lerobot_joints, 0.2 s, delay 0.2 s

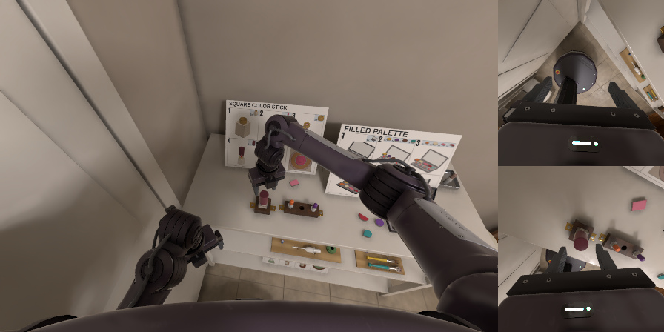R joints 59 13 -70 61 -83 -32 113, 524 -61 973, 1 0 -100, 31 -95 0, 56. L joints -25 13 -24 132 6 -104 53, 284 132 1014, 0 -1 -100, 53 -85 0, 110. Torso joints 928. Base. Camera 130 0 1632, 60 -1 -80, -1 -100 0
{"right_j1.pos": 58.8, "right_j2.pos": 13.5, "right_j3.pos": -69.9, "right_j4.pos": 61.4, "right_j5.pos": -83.5, "right_j6.pos": -32.4, "right_j7.pos": 112.6, "right_grip.pos": 51, "left_j1.pos": -24.9, "left_j2.pos": 13.3, "left_j3.pos": -23.6, "left_j4.pos": 132.3, "left_j5.pos": 6.1, "left_j6.pos": -104.2, "left_j7.pos": 52.8, "left_grip.pos": 100, "t1.pos": 928.4, "forward.pos": 0.0, "left.pos": 0.0, "turn_left.pos": 0.0}

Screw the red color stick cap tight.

{"right_j1.pos": 70.9, "right_j2.pos": 28.7, "right_j3.pos": -86.8, "right_j4.pos": 81.7, "right_j5.pos": -81.1, "right_j6.pos": -15.7, "right_j7.pos": 123.5, "right_grip.pos": 51, "left_j1.pos": -25.0, "left_j2.pos": 13.3, "left_j3.pos": -23.6, "left_j4.pos": 132.1, "left_j5.pos": 6.1, "left_j6.pos": -103.9, "left_j7.pos": 52.9, "left_grip.pos": 100, "t1.pos": 929.7, "forward.pos": 0.0, "left.pos": -0.2, "turn_left.pos": 0.0}
